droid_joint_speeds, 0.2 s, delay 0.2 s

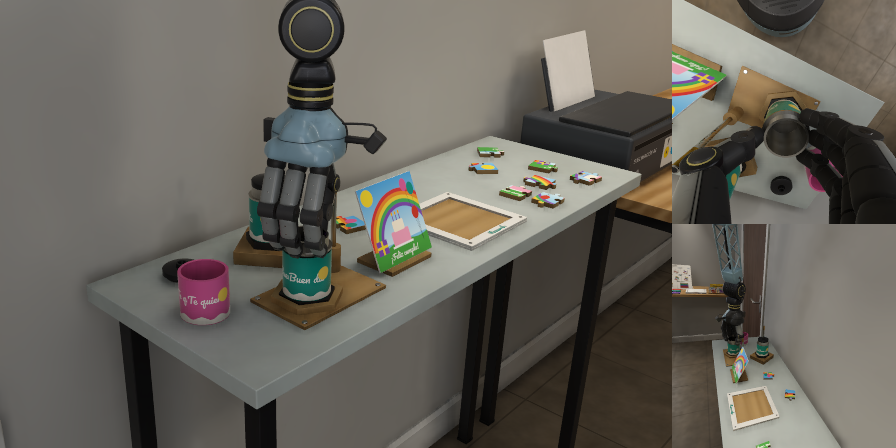R joints 21 65 9 104 -27 14 -67, 651 -131 958, 0 4 -100, 24 97 4, 56, tips 0 -38 176, 30 29 177, 0 41 178, -30 29 178. Torso joints 858. Camera 481 843 1398, 12 -91 -40, -99 -14 2

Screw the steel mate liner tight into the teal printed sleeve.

[-0.23, -0.02, -0.25, 0.04, 0.98, -0.10, 1.24, 0.73, 0.000, 0.000, 0.000, 0.000, -0.007, 0.000, 0.000, 0.000, 0.000, 0.000, 0.000, 0.000, 0.000]
